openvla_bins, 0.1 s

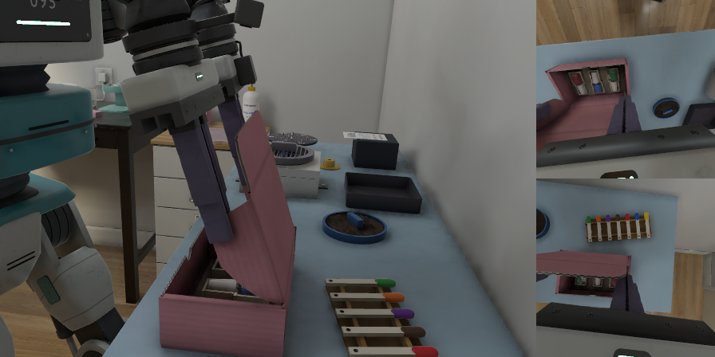R -49 50 477, 25 93 26, -17 31 -94, 2. L -28 -6 657, 25 93 27, 6 -29 95, 2. Base. Camera 344, 5 -95 -31

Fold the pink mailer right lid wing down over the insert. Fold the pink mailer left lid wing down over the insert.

123 133 130 126 133 114 9 123 133 131 126 131 116 9 128 128 128
